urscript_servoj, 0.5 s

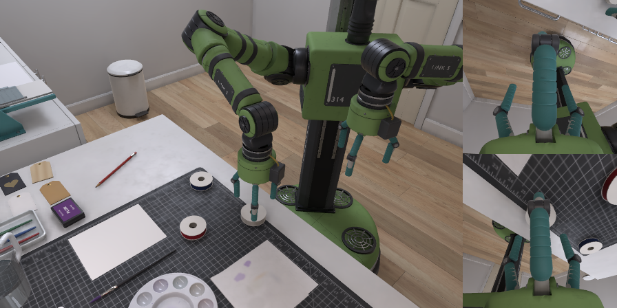R joints -44 137 36 102 119 -67 7, 478 -268 801, 2 0 -100, 51 -86 1, 87. L joints 116 3 -91 73 115 -98 71, 455 -49 925, 0 0 -100, 0 -100 0, 102. Torso joints 516. Camera 1087 -265 1407, -79 -8 -60, -9 100 -1
servoj([-0.7750, 2.3901, 0.6258, 1.7740, 2.0721, -1.1639, 0.1137]) # right
rq_move(38) # right
servoj([2.0218, 0.0587, -1.5905, 1.2785, 2.0022, -1.7039, 1.2451]) # left
rq_move(0) # left
set_torso([0.516])

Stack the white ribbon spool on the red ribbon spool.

servoj([-0.8370, 2.3919, 0.6008, 1.7917, 2.0238, -1.0832, 0.1387]) # right
